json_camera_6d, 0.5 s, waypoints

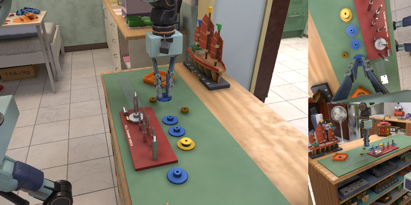R 31 -39 796, 3 86 51, -96 16 -22, 16. Base. Camera 465, -2 -86 -51
{"arm": {"position": [0.031, -0.039, 0.796], "rotation": [0.265, 0.485, -0.833, -0.964, 0.156, -0.215], "gripper": 0.016}, "base": [0.000, 0.000, 0.000]}

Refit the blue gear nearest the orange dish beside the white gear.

{"arm": {"position": [-0.020, -0.044, 0.718], "rotation": [0.264, 0.484, -0.834, -0.964, 0.154, -0.216], "gripper": 0.008}, "base": [0.000, 0.000, 0.000]}
